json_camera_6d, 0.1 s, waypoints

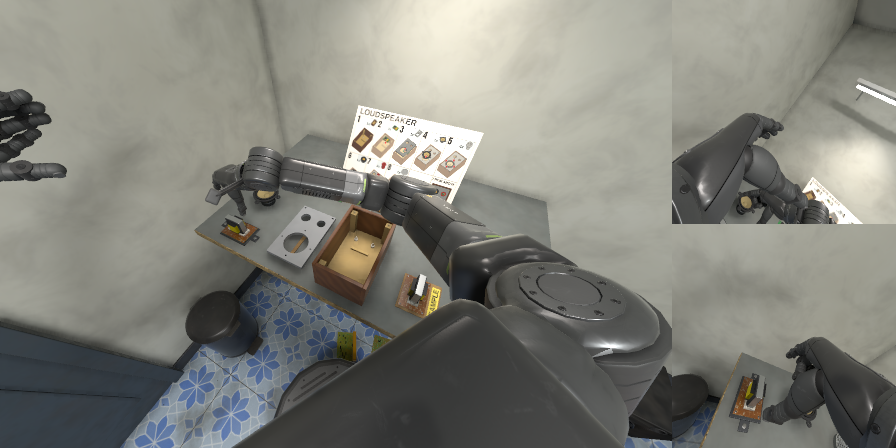R -286 -64 608, -29 52 80, -75 -65 15, 58, tips 16 -1 125, 15 102 125, 6 43 75, -10 40 66, -22 39 60. L -356 -106 266, 77 -44 46, 58 79 -21, 96, tips 15 12 123, 21 -106 124, 4 -106 125, -13 -107 122, -28 -104 102. Base. Head -29 50. Camera 614, 0 -64 -77
{"right": {"position": [-0.286, -0.064, 0.608], "rotation": [-0.597, 0.554, -0.580, -0.748, -0.647, 0.151], "gripper": 0.058, "thumb": [0.016, -0.001, 0.125], "index": [0.015, 0.102, 0.125], "middle": [0.006, 0.043, 0.075], "ring": [-0.010, 0.040, 0.066], "little": [-0.022, 0.039, 0.060]}, "left": {"position": [-0.356, -0.106, 0.266], "rotation": [0.264, -0.428, -0.864, 0.580, 0.786, -0.213], "gripper": 0.096, "thumb": [0.015, 0.012, 0.123], "index": [0.021, -0.106, 0.124], "middle": [0.004, -0.106, 0.125], "ring": [-0.013, -0.107, 0.122], "little": [-0.028, -0.104, 0.102]}, "base": [0.000, 0.000, 0.000], "head": [-0.510, 0.876]}

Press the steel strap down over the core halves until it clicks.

{"right": {"position": [-0.286, -0.064, 0.608], "rotation": [-0.597, 0.563, -0.572, -0.749, -0.647, 0.145], "gripper": 0.072, "thumb": [0.015, -0.012, 0.123], "index": [0.015, 0.106, 0.124], "middle": [0.006, 0.043, 0.075], "ring": [-0.010, 0.040, 0.066], "little": [-0.022, 0.039, 0.060]}, "left": {"position": [-0.356, -0.106, 0.266], "rotation": [0.264, -0.427, -0.865, 0.580, 0.787, -0.212], "gripper": 0.096, "thumb": [0.015, 0.012, 0.123], "index": [0.021, -0.106, 0.124], "middle": [0.004, -0.106, 0.125], "ring": [-0.013, -0.107, 0.122], "little": [-0.028, -0.104, 0.102]}, "base": [0.000, -0.001, 0.000], "head": [-0.519, 0.873]}
